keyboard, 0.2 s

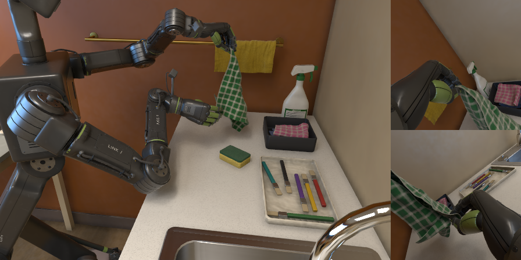R 81 421 972, 73 36 58, 63 -3 -78, 0, tips 16 46 121, 22 56 125, 4 55 124, -12 53 122, -27 54 109. L 124 218 1032, 54 82 20, -72 57 -39, 0, tips 15 -44 123, 21 -56 125, 5 -46 123, -13 -48 121, -27 -49 109. Base. Camera 1483, 0 46 89, 100 0 0

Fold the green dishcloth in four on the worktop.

R> d2 r5 s3 k4 q4 j1 ring 0 -1 0 L> a1 f3 w12 e2 j1
